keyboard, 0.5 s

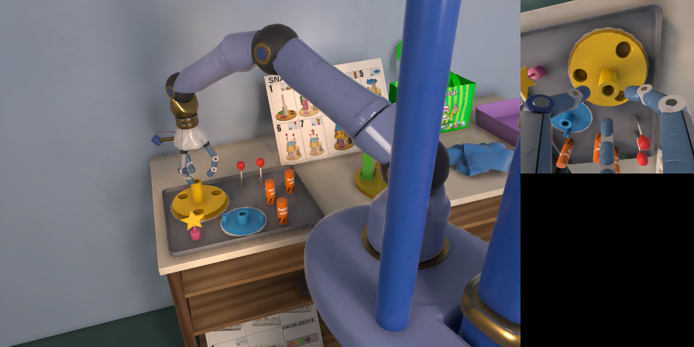R -221 598 1006, 1 100 0, 42 0 91, 51, tips 0 -33 147, 29 17 146, -29 16 147. Base. Camera 711, -4 52 85, 100 7 0

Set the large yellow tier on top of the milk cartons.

> a3 f1 e1 x3 thumb 0 3 0 index -2 -1 0 middle 3 -1 0
